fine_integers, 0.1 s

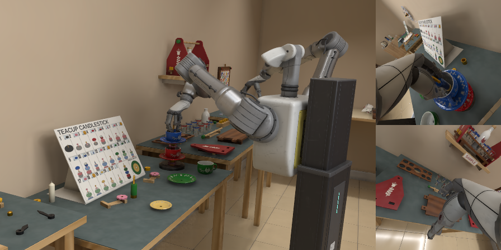R 502 -487 331, 0 0 -100, 100 0 0, 104, tips 9 -10 133, 25 112 135, 7 113 135, -11 113 131. L 652 -19 196, 0 0 -100, -1 -100 0, 28, tips 15 -29 134, 25 -73 135, 7 -72 135, -11 -43 71. Base. Camera -585 1363 570, 63 -76 -19, -76 -65 5
50234,-48738,33058,-22200,-22183,-10,10370,876,-996,13308,2490,11226,13492,654,11270,13534,-1139,11310,13134,65161,-1934,19646,31399,-159,37,2766,1492,-2861,13449,2548,-7263,13507,707,-7231,13480,-1095,-4349,7110,0,0,0

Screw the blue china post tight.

50245,-48722,33060,-22212,-22195,-8,10370,876,-993,13308,2491,11221,13493,655,11266,13535,-1140,11305,13136,65154,-1921,19631,31402,-167,29,2289,1592,-3361,13449,2548,-6963,13607,707,-6931,13580,-1072,-4350,7053,7,4,0
